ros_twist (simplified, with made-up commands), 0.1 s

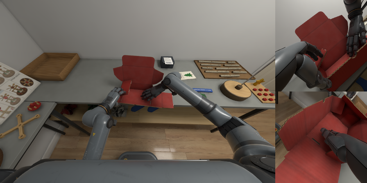R 522 -137 783, -1 -12 -99, 7 99 -12, 29, tips 59 103 74, 33 143 96, 6 154 100, -22 144 97. L 461 110 872, 55 -23 -81, -74 31 -59, 70, tips 17 -6 124, 28 -91 125, 6 -93 125, -17 -93 121. Base. Head 0 52. Camera 120 2 1370, 63 0 -78, 0 -100 0

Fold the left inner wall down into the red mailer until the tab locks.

right_twist: {linear: {x: 0.000, y: 0.000, z: 0.000}, angular: {x: 0.00, y: 0.00, z: 0.00}}
right_gripper: {position: 0.014}
right_thumb: {thumb_x: 0.000, thumb_y: 0.000, thumb_z: 0.000}
right_index: {index_x: 0.000, index_y: 0.000, index_z: 0.000}
right_middle: {middle_x: 0.000, middle_y: 0.000, middle_z: 0.000}
right_ring: {ring_x: 0.000, ring_y: 0.000, ring_z: 0.000}
left_twist: {linear: {x: 0.083, y: -0.025, z: -0.002}, angular: {x: 0.05, y: 0.08, z: 0.01}}
left_gripper: {position: 0.041}
left_thumb: {thumb_x: 0.000, thumb_y: -0.041, thumb_z: -0.006}
left_index: {index_x: -0.003, index_y: 0.025, index_z: -0.002}
left_middle: {middle_x: 0.000, middle_y: 0.017, middle_z: -0.005}
left_ring: {ring_x: 0.001, ring_y: 0.017, ring_z: 0.000}
cmd_vel: {linear: {x: 0.000, y: 0.000}, angular: {z: -0.01}}
head: {pan: 0.00, tilt: 0.00}
